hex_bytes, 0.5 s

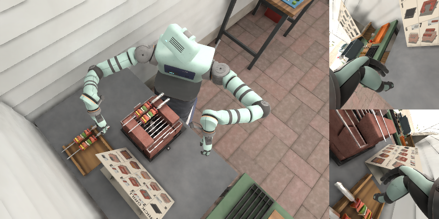R -285 1119 398, -28 95 -14, 66 8 -75, 36, tips 13 15 105, 20 64 106, 5 64 106. L 256 1076 284, -6 100 3, -21 -5 98, 24, tips 12 -21 105, 20 -57 105, 5 -58 105. Base. Camera 1295, 5 91 42, 100 -6 0

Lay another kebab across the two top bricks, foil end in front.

6556F8CAD7FB8127F98C0800800800800800800800800800800800800800800800B33800800800800800800800800800800800800
